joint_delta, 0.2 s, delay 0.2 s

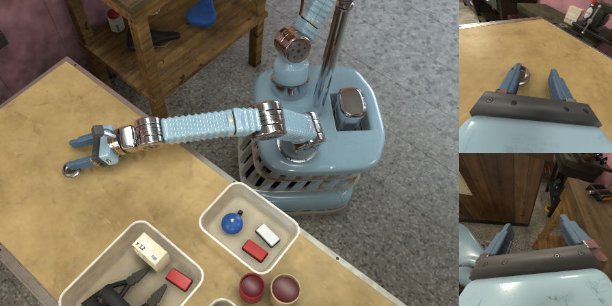R joints -17 -39 -16 115 15 56 104, 340 -271 937, 70 56 -45, 71 -59 38, 94. L joints 15 23 8 59 -6 26 162, 738 416 946, 94 3 -34, 3 -100 0, 56. Torso joints 251. Camera 345 1036 1961, -2 -51 -86, -100 4 -1

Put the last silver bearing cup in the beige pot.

R500501500500500500500500 L523443516562527522473500
